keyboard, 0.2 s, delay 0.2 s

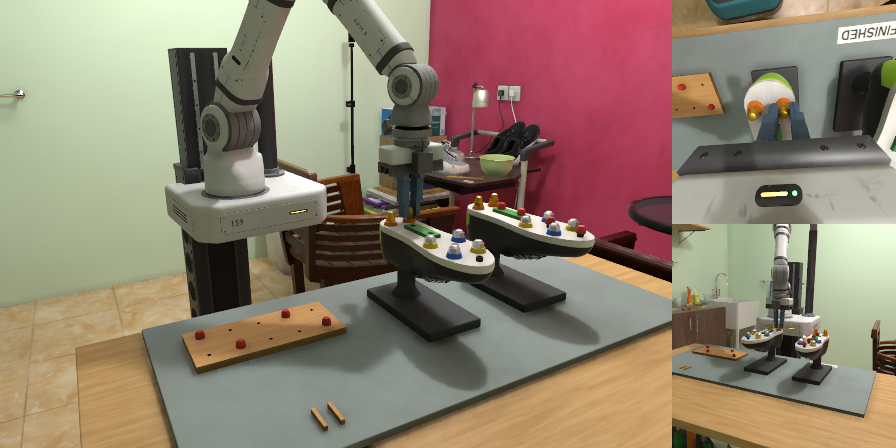R 132 261 914, 0 100 1, 89 0 45, 14. Base. Camera 445, -1 30 95, 100 2 0

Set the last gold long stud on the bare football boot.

> e23 x14
